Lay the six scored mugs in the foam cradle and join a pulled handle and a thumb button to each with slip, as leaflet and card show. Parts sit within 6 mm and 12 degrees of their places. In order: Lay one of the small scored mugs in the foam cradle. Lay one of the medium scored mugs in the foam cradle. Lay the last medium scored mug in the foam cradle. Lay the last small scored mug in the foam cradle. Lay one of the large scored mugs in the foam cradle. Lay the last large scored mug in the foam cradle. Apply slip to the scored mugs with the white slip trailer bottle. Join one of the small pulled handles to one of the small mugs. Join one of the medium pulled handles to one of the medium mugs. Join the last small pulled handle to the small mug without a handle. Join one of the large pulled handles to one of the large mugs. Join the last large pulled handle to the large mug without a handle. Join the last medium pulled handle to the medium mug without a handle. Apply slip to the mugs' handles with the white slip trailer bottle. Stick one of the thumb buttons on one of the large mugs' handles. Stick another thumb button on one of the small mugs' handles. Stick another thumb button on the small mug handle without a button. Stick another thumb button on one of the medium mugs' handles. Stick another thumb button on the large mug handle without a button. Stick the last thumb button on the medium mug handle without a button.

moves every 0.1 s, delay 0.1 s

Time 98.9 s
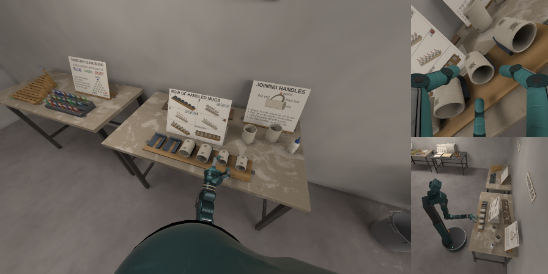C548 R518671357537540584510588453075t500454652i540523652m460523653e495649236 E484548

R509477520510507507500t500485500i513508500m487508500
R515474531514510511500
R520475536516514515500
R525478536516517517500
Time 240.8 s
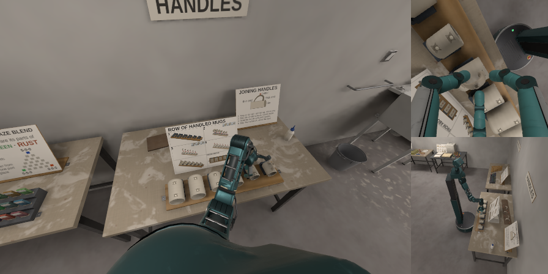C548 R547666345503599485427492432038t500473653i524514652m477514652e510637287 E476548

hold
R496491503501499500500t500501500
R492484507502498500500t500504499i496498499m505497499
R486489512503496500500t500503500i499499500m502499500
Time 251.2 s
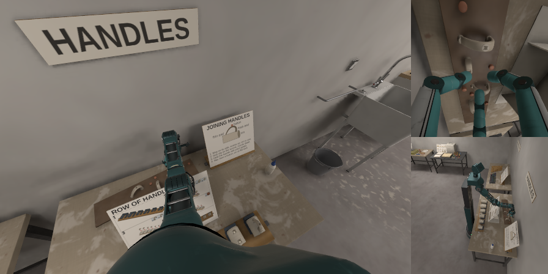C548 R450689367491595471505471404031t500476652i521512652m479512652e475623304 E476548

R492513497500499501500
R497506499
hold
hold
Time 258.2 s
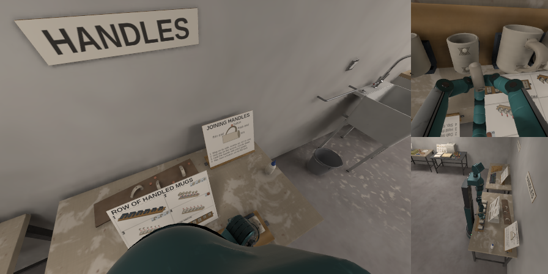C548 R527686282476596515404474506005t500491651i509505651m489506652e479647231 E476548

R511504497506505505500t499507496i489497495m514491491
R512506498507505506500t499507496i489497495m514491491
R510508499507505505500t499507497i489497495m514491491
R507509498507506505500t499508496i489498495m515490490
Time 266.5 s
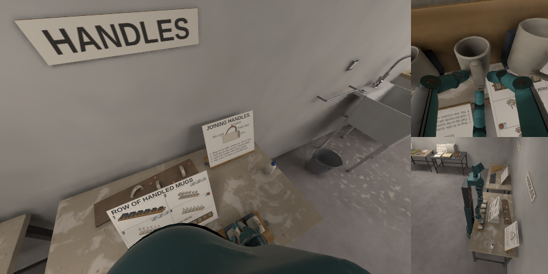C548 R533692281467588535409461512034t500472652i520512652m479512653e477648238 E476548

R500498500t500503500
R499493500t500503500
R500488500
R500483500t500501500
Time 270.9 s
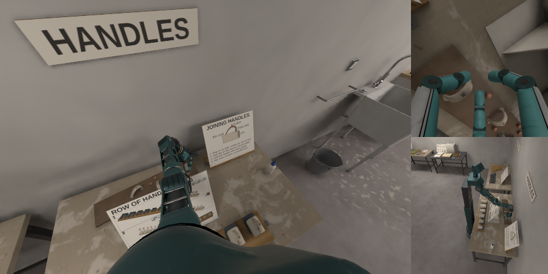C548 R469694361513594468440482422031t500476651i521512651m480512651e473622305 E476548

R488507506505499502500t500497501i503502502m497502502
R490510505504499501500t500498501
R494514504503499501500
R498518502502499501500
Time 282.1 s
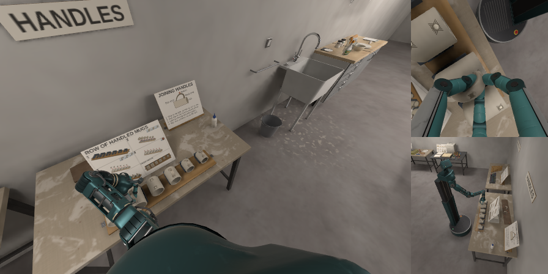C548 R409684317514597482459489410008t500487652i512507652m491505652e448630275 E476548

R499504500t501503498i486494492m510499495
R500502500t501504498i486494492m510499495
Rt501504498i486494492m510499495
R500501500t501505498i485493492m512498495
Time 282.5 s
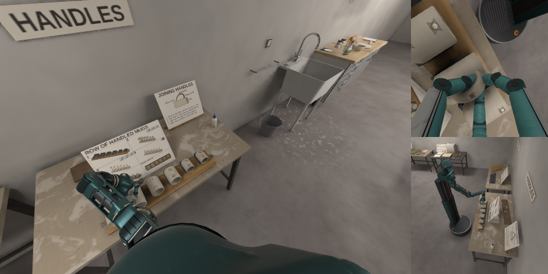C548 R409685317514597482458490410008t500487652i512507652m491505652e448630275 E476548

Rt501504499i486494493m510499496
Rt501504498i486494492m511499495
Rt501506497i484493491m512498494
Rt501507497i483492490m514497493
Rt501506497i483492490m514498493
Rt501506497i483492490m514498493
Rt501506497i483492490m514498493
Rt501506497i483492490m513498493
Rt501506497i483492490m513498493
Rt501506498i483492490m513498494
Rt501506498i483492490m513498494
Rt501506497i483492490m513499494
Rt501506497i483492490m513499494
Rt501505497i483492490m513499494
Rt501505498i483492490m513499494
Rt501505498i483492490m513499494
Rt501505498i483492490m513499494
Rt501506497i483492490m513499494
Rt501506497i483492490m513499494
Rt501505497i483492490m513499494
Rt501505498i482492490m513499494
Rt501505498i482492490m513499494
Rt501505498i482492490m513499494
Rt501506497i482492489m513499494
Rt501506497i482492489m513499494
Rt501505497i482492489m513499494
Rt501505498i482492490m513499494
Rt501505498i482492490m513499494
Rt501505498i484493491m512499495
Rt501506497i483492490m513498494
Rt501506497i483492490m513498494
Rt501506497i483492490m513499494
Rt501506498i483492490m513499494
Rt501506498i483492490m513499494
Rt501506498i483492490m513499494
Rt501505497i482492490m513499494
Rt501505497i482492490m513499494
Rt501505497i482492490m513499494
Rt501504498i485493491m511499495
Rt501505497i483493490m512499494
Rt501506497i483492490m513498494
Rt501506497i483492490m513499494
Rt501503499i487494494m509500497
Rt501504499i486494493m510499496
Rt501504499i486494493m509499496
Rt501505498i484493491m511499495
Rt501506497i483492490m513498494
Rt501506497i484492491m512497494
Rt500503498i492496496m506499497
Rt500499500i500500501m499500500
Ri501500500
Rt500498500i501501500m498501500
Rt500497500i501501499m498501500
Rt500496500i502501499m497502500
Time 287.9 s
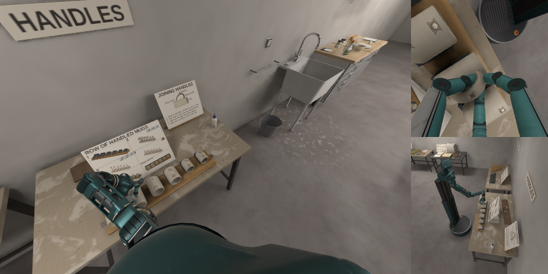C548 R409685317515597482458490410012t500486652i514508653m490506652e448630275 E476548

Rt500491500i508505499m491505500
Rt500488500i511506500m487507500
Rt500490501i509505501
Rm493504501
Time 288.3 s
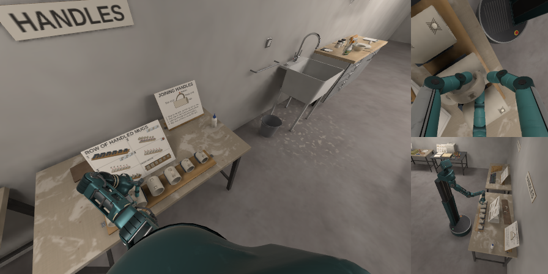C548 R409685317515597482458490410032t500475652i522513652m480511652e448630275 E476548

hold
Rt500499500
hold
R501500500
hold
R502499500
R502494500
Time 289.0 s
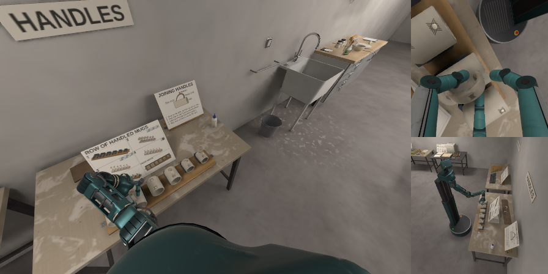C548 R410685317515597482458490410040t500472653i525514653m476514653e449630275 E476548

R501490500
R501486501
R502482502
R504478504
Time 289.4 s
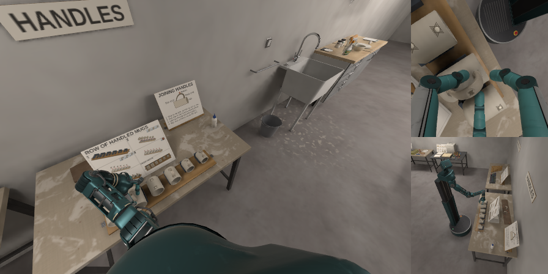C548 R410681317514597482458490410040t500472653i525514653m476514653e449631275 E476548

R507476507
R506482506500500500500
hold
R501499500
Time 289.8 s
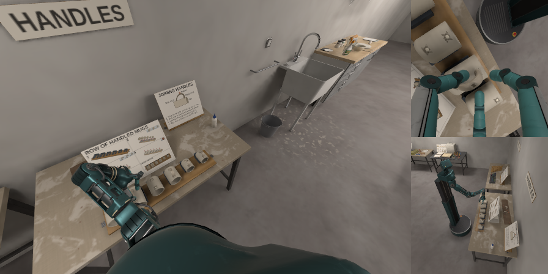C548 R412672319514597482458490410040t500472653i525514653m476514653e449630277 E476548

R500500500
hold
R498495502500501501500
R496486505500504502500
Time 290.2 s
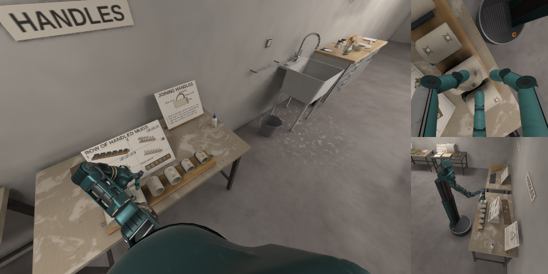C548 R413672319514597482458490410040t500472653i525514653m476514653e449630277 E476548

R492485512501510504500
R487491520501516506500
R484494524501519507500
R483490527502521508500
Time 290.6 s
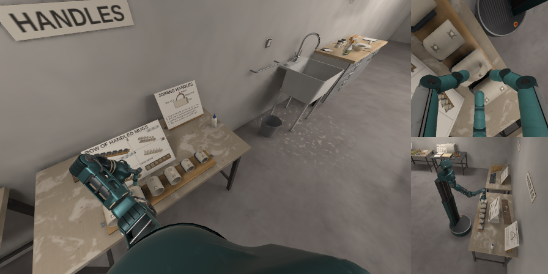C548 R409667325506598482447488416040t500472653i525514653m476514653e446625282 E476548

R484489525502520508500
R486490521502518508500
R489491518502515507500
R490492515501512505500
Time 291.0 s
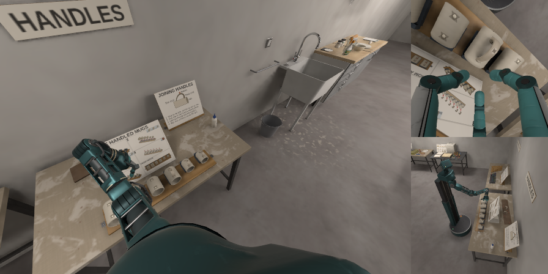C548 R401663335489598485426482435040t500472653i525514653m476514653e443616290 E476548

R494495510501508503500
hold
hold
R500500499500500500500
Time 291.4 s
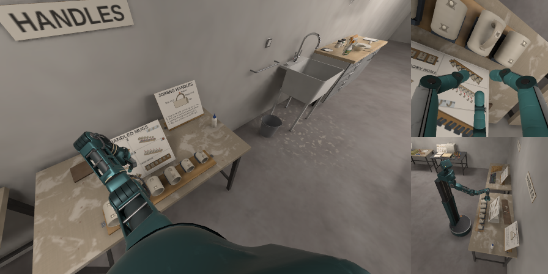C548 R398661340483598488419479445040t500472653i525514653m476514653e442612293 E476548

hold
B502500504
B507500514
B514500529
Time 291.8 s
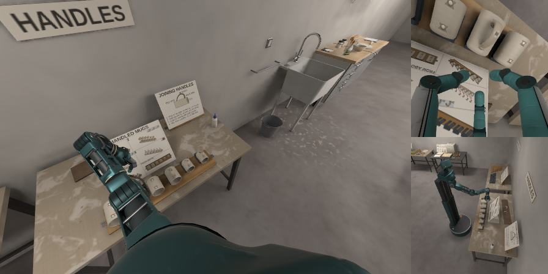C548 R398660340483598488419479445040t500472653i525514653m476514653e442612293 E476548

R498501501 B520501542
R497502502 B526501554
R497502501 B531502562
R498501500 B534502569
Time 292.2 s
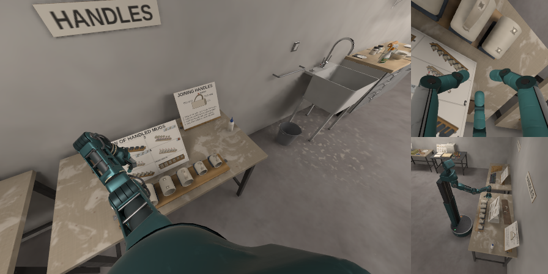C548 R398661340483598488419479445040t500471653i525514653m476514653e443612293 E476548

B535502572
B535502573
B534502570
B532502565
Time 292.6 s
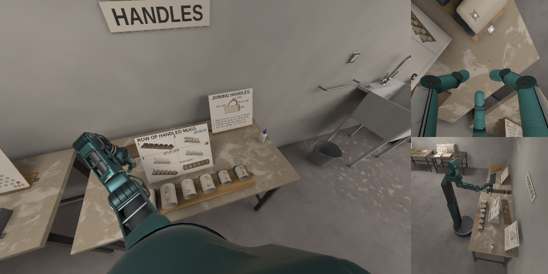C548 R398661339483598488419479445040t500471653i525514653m476514653e444612292 E476548

B529502558
B523501547
B517501534
R502498499 B510501521
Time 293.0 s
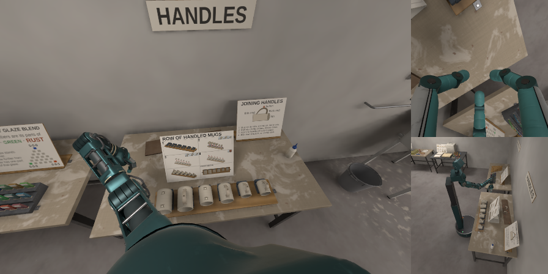C548 R398661339483598488419479445040t500472653i525514653m476514653e443612292 E476548

R503498499 B505501507
B508500494
B518500485
R500501503 B531500476
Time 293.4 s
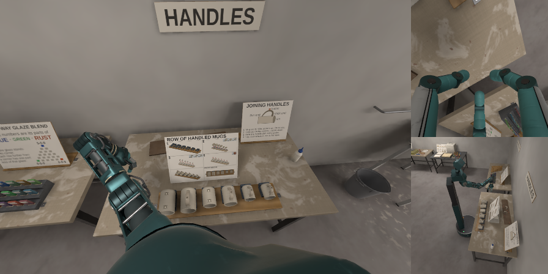C548 R398660340483598489419479445040t500471653i525514653m476514653e441612293 E476548

B543499468
R498504507 B552498460
B558498457
B562498455
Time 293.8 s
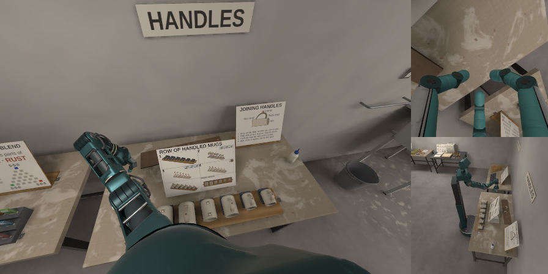C548 R399661340483598488419479445040t500471653i525514653m476514653e443612289 E476548

B563498454
R502499499 B561498454
B557498457
B551498462
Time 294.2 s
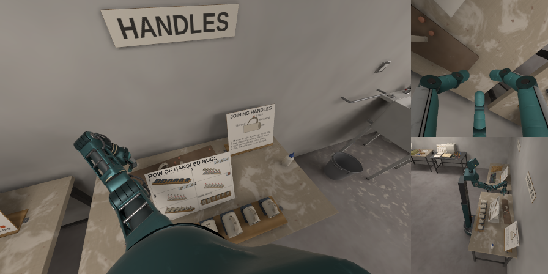C548 R398661340483598488419479445040t500471653i525514653m476514653e442612289 E476548

B541499470
B530499478
R501497495 B518499486
hold
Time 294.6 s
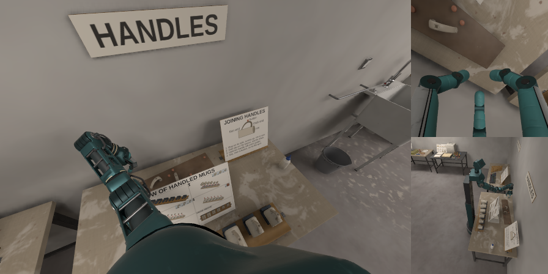C549 R399661339483598488419479445040t500471653i525514653m476514653e442612290 E476548

hold
hold
hold
R499501502
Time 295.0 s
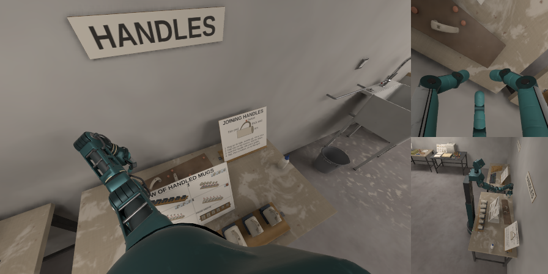C548 R398660340483598488419479445040t500471653i525514653m476514653e441612294 E476548

hold
hold
hold
R503503500501505500500 B500500500
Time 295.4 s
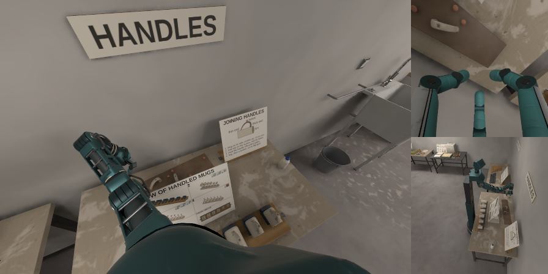C548 R398661340483598488419479445040t500471653i525514653m476514653e442612293 E476548

R505508503501511501500
R507513507501516501500
R508516509501520501500
R509518509501524501500
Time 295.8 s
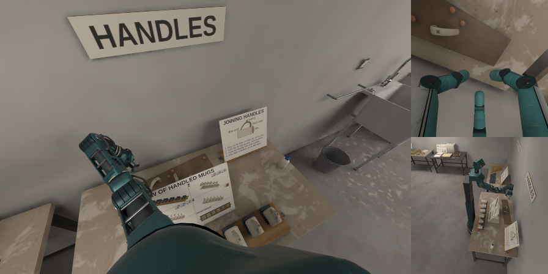C548 R400665342480598493411479461040t500471653i525514653m476514653e443613294 E476548

R510519509501527502500
R511519509502528502500
R514520509502528501500
R515521508502528501500
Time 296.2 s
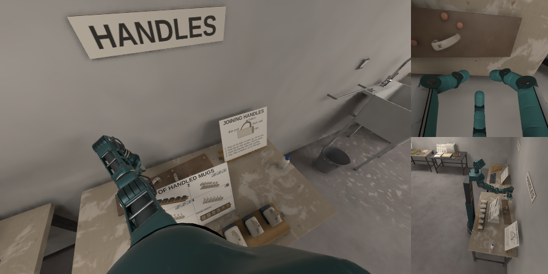C548 R405673347477597505403477499040t500471653i525514653m476514653e446614296 E476548

R516522507502528501500
R515519506503528501500
R514515505503528501500
R513512505502528500500
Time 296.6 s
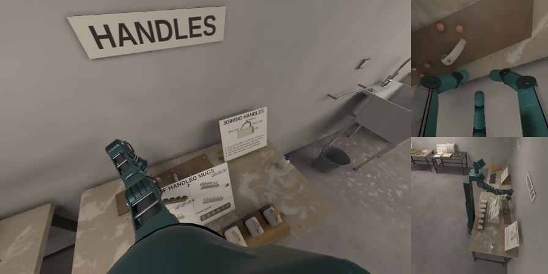C548 R411682349480596518411475539040t500471653i525514653m476514653e449616296 E476548

R513509505501528500500
R512507504501527499500
R513507502500526498500
R513506502500524498500
